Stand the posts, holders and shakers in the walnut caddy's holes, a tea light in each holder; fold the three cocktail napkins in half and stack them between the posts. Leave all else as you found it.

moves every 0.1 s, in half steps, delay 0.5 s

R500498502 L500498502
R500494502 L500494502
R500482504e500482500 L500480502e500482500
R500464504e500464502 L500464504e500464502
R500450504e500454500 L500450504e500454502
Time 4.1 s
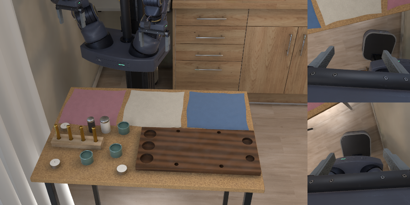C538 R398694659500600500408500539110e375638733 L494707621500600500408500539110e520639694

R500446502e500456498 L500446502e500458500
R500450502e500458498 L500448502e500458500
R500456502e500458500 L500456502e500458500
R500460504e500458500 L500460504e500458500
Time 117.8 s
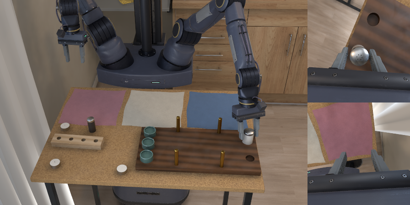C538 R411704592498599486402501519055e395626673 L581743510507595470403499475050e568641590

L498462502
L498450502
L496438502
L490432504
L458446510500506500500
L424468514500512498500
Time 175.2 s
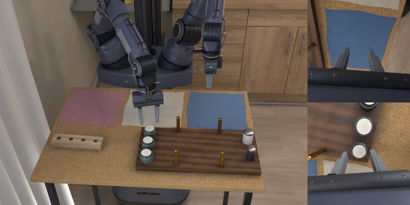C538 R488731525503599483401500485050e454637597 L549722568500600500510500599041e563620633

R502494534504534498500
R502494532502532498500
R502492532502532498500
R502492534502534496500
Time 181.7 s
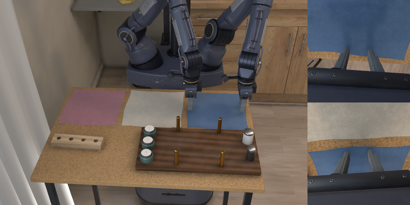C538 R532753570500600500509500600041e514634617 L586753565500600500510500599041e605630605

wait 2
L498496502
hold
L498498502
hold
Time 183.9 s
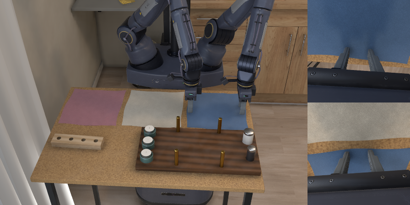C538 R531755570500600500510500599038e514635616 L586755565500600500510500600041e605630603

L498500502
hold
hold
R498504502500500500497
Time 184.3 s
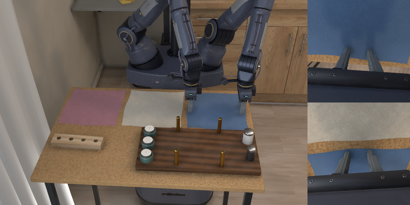C538 R531755570500600500510500599038e514635616 L586755564500600500510500600038e605631603

hold
L498502502
R498504502500500500496
R498504502500500500505 L498504502500500500496
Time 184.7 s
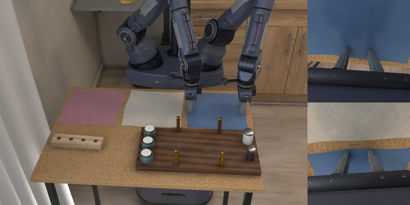C538 R531755570500600500510500599041e514635617 L586755564500600500510500600040e605631603

hold
L498502502
hold
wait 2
R498502502500500500505 L498504502500500500496
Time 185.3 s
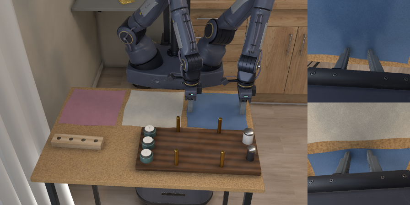C538 R531755570500600500510500600037e515635616 L586755564500600500510500600039e605631603

hold
R498504502 L498502502500500500497
hold
R498504504500500500506 L498502502500500500497
hold
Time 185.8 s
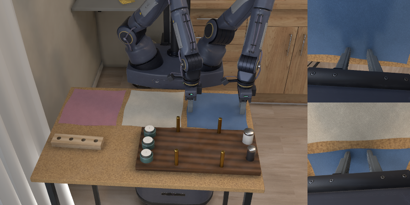C538 R531755570500600500510500600037e515635616 L586755564500600500510500600033e605631603

R498504504500500500505 L498504504500500500496
hold
R498504502500500500506 L498502504500500500495
hold
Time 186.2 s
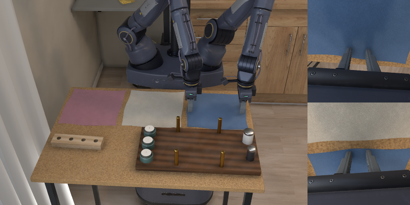C538 R532755570500600500510500600029e515635616 L586755564500600500510500600028e605631603

R498504502500500500505 L498502502500500500496
L498504502
R498504502500500500505 L498504502500500500496
L498502502
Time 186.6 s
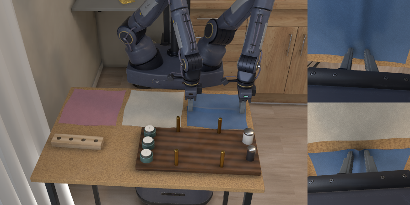C538 R532755570500600500510500600021e515635616 L586755564500600500510500600020e605631603

R498504502500500500506 L498502502500500500496
hold
R498504504500500500505 L498504502500500500497
hold
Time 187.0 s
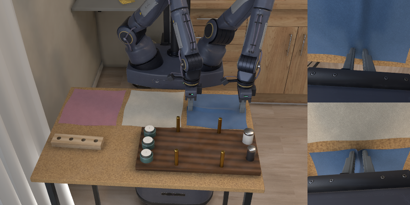C538 R532755570500600500510500600012e515635616 L586755564500600500510500599013e605631603

R498504504500500500492 L498502502500500500497
R498504502500500500497
hold
L498504504
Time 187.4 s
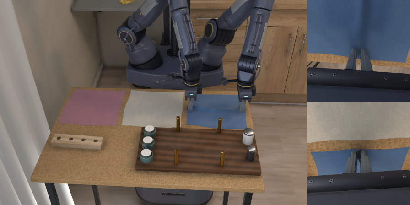C538 R532755570500600500510500600004e515635616 L586755564500600500510500599002e605631603

hold
hold
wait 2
L498494502
L498492504502498502540
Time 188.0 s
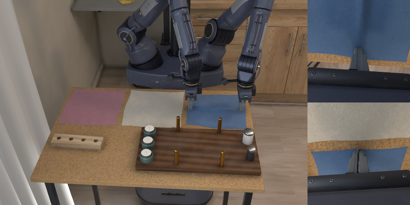C538 R532755570500600500510500600002e515635616 L586755564500600500510500599000e605631603

L496492504500498502540
L492494504500500500540
L492498504500500498540
L496504504500500500535
L498504502
hold
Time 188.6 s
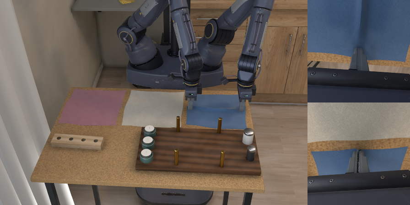C538 R532755570500600500510500600002e515635616 L586754565499600500509500600000e605630604

hold
hold
L498500502
L500504502
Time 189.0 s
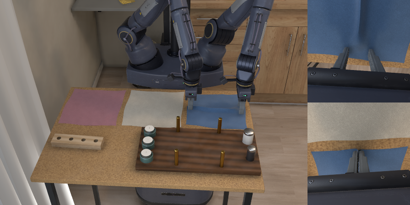C538 R532755570500600500510500600002e515635616 L585754565499600500509500600050e605630603

L500506502
L498504502
L498506502
hold
hold
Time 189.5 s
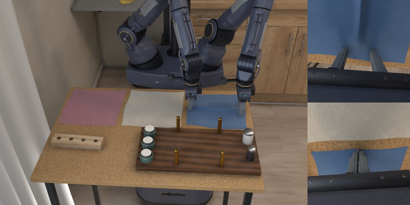C538 R532755570500600500510500600002e515635617 L585755565499600500510500600050e605631603

L498504502
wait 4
L498504502500500500496
hold
hold
hold
L498506502
hold
L498504502500500500496
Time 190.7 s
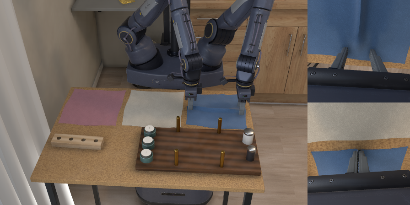C538 R532755570500600500510500600002e515635616 L585755565500600500509500600046e605630603

hold
hold
hold
L500504502500500500495
hold
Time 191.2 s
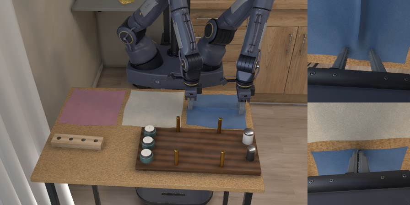C538 R532755570500600500510500600002e515635616 L585755565500600500509500600043e605630603

L498506502
hold
L500504502500500500495
hold
hold
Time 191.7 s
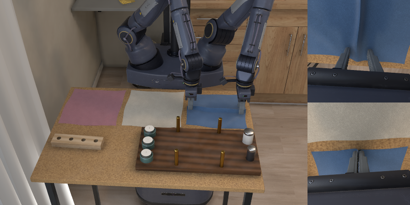C538 R532755570500600500510500600002e515635616 L585755565500600500509500600039e604630603

hold
L498504502500500500496
hold
L498506502500500500497
hold
L498504502502500502497
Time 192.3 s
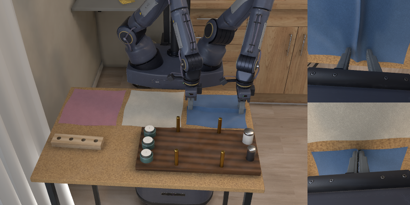C538 R532755570500600500510500600002e515635616 L585755565500600500509500600031e604630603

hold
L500504504500500500500
L500506504
L498506504500500500496
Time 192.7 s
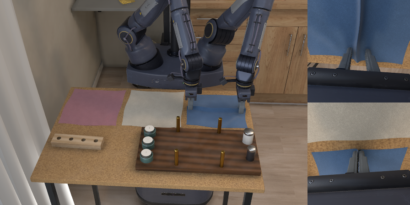C538 R532755570500600500510500600002e515635616 L585755565500600500509500600029e604630603

L498504504
hold
hold
L498504502500500500495
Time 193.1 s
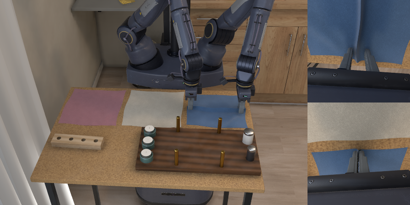C538 R532755570500600500510500600002e515635616 L585755565500600500509500600026e605631603

hold
hold
L498506502
L498506502500500500495
L498504502
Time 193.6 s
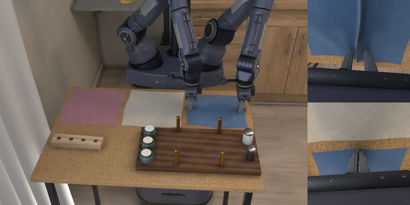C538 R532755570500600500510500600002e515635616 L585755565500600500509500600018e605630603

hold
hold
L500506502500500500496
hold
L498504502
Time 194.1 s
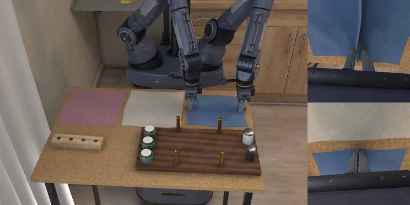C538 R532755570500600500510500600002e515635616 L585755565500600500509500600014e604630603

hold
L500504502502500502497
hold
L500504504500500500497
L498506504
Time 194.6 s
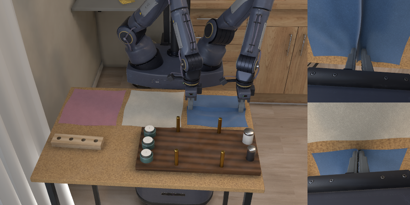C538 R532755570500600500510500600002e515635616 L585755565500600500509500600011e604630603

hold
hold
L498504506502500500497
hold
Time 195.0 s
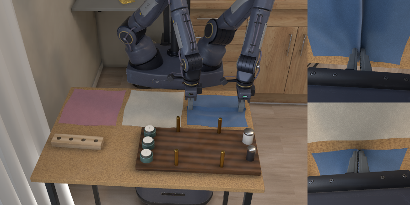C538 R532755570500600500510500600002e515635616 L585755564499600500510500600002e605631603

hold
hold
R498496502 L498496506
R496486502500502500500 L498488506
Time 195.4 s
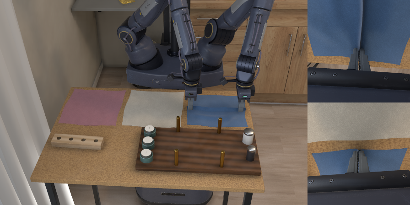C538 R532755570500600500510500600002e515635616 L585755564500600500510500600002e605631603

R496478502 L498478504
R498474502 L498474504
R498472500 L500472502
R498472500 L500472502
R498468500 L498468502
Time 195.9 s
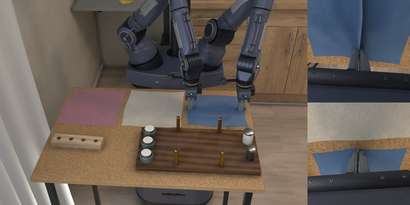C538 R532753570500600500510500599002e514634617 L585754565500600501510499600002e605630604

R500466502 L498466502
R500460502 L498460502
R498458502 L498458502
R498456502 L500456502
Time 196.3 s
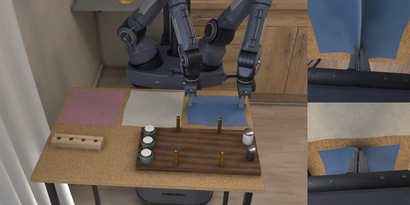C538 R531747570500600500510500599002e512632620 L585747565500600501510499600002e604627609

R498456502 L500454502
R498456502 L498454502
R498456502 L498456502
R498456500 L498456500
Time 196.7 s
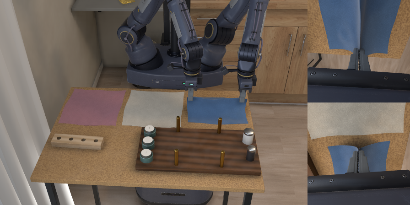C538 R531738570500600500510500599002e509628624 L585739565500600501510499600002e603624616

R496456498 L496454496
R494456494498500500500 L494456494498500500500
R494458490496500500500 L494458490494500500500
R492458488494500500500 L494458488494500500500
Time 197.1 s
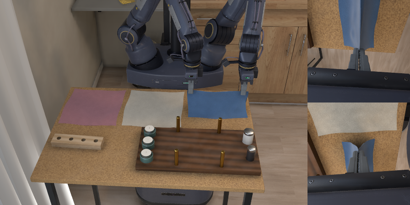C538 R531730570500600500510500599002e505625628 L585731565500600501509499600002e601622623

R492462486494500502500 L494460486494500500500
R494470488 L494470488
R496480492498500500500 L494480492496500500500
R496488496 L496488498
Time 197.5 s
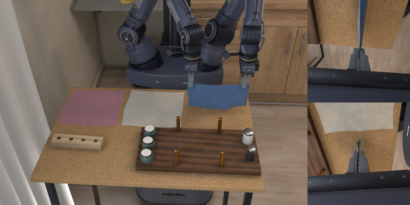C538 R531721568500600499510501599002e502623630 L584722563500600499510501600002e599620628

R496496502498500500500
L498498502
hold
hold
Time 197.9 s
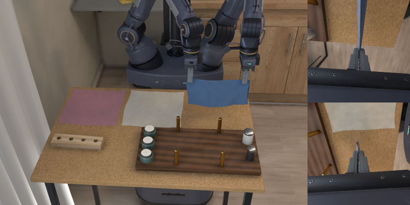C538 R530714565500600496510504599002e500622632 L583715560499600495510505599002e599620631

hold
hold
hold
hold
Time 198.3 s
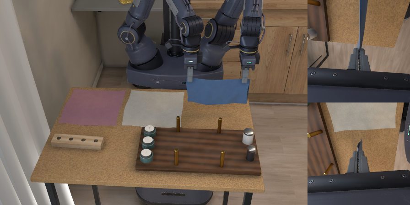C538 R530714565499600495510505599002e500621632 L583715560499600495510505599002e598620631

hold
hold
hold
hold
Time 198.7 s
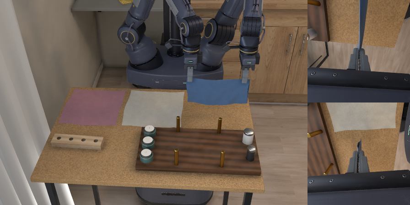C538 R530714565499600495510505599002e500621632 L583715560499600495510505599002e598620631

hold
hold
hold
hold
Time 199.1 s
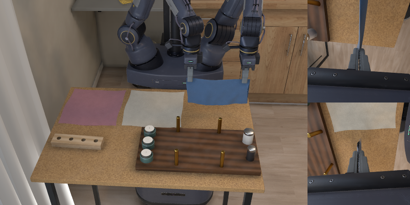C538 R530714565499600495510505599002e500621632 L583715560499600495510505599002e598620631

hold
R496492496 L496492496
R494484488 L492484488498500500500
R490474478498500500500 L488474478496500500500
R486464468496500500500 L486464470496502500500
R482454460496500500500 L482454460496502500500
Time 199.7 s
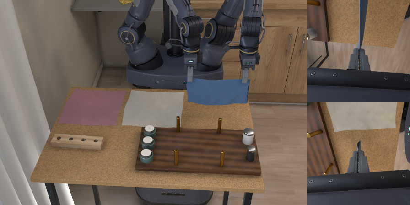C538 R530714565499600495510505599002e500621632 L583715560499600495510505599002e598620631

R480448452494498500500 L478448450494500500500
R476452442494498500500 L476450442494500500500
R472458438494500500500 L472456438494500500500
R466470432494500500500 L466468432492500502500
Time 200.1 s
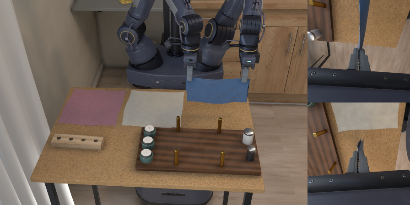C538 R528708559499600493510507599002e499621630 L581708554499600493510507599002e599620629

R464482430492500502500 L464478432492500502500
R462490428492500502500 L462488428492500500500
R464496430492500500500 L462496428492500500500
R462498428492500500500 L460498428492500500500
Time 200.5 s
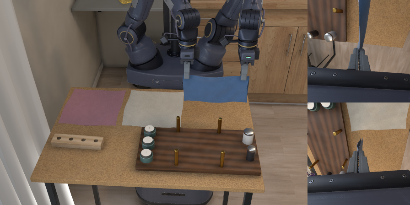C538 R523699548499599490510510599002e497622625 L577700543499599490510510599002e599621622

R462500430492500500500 L462498430492500500500
R466502430492500500500 L466500430492500500500
R472504434492500500500 L470504434492500502500
R478506440494500500500 L476506440492500502500
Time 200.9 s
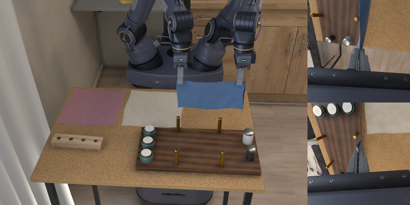C538 R515697530499599485510516598002e496625616 L568697525498599485510516598002e598625608

R484508448494500500500 L484508446494500500500
R488512450 L486510450494500500500
R490514450496500500500 L490512450
R492516452496500500500 L492514450496500500500
